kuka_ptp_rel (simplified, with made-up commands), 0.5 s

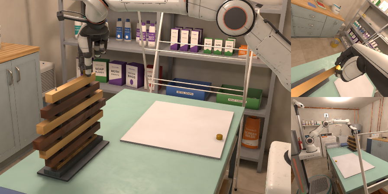R joints -4 43 48 -56 82 42, 841 -43 311, 1 2 -100, 58 -82 -1, 15, tips 20 47 176, 34 84 178, 9 84 178, -14 61 80, -31 59 72. Torso joints 575. Base. Camera 221 1047 664, 32 -88 -34, -94 -35 2

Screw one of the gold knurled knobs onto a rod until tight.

PTP_REL {A1 -0.94, A2 4.60, A3 -7.86, A4 -5.45, A5 9.77, A6 1.90}
GRIP(0.5)
SET_index({index_x -0.3, index_y -1.2, index_z -0.5})
